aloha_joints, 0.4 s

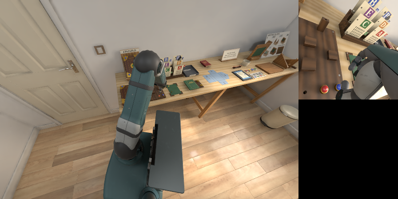R joints 105 35 110 -2 1, -72 -559 90, 1 0 -100, -26 -96 0, 17, tips 17 25 106, 17 69 108, 6 43 74. Torso joints 679. Base. Head -82 52. Camera -50 99 774, 9 -61 -79, -99 -14 0
[1.829, 0.618, 1.917, -0.040, 0.010, 0.18, 0.017, 0.025, 0.106, 0.017, 0.069, 0.108, 0.006, 0.043, 0.074, 0.679, 0.000, 0.000, 0.000, -1.430, 0.906]

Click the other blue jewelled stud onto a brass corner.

[1.870, 0.731, 1.870, -0.105, 0.007, 0.18, 0.017, 0.024, 0.106, 0.017, 0.069, 0.108, 0.006, 0.044, 0.075, 0.679, 0.000, 0.000, 0.000, -1.428, 0.906]
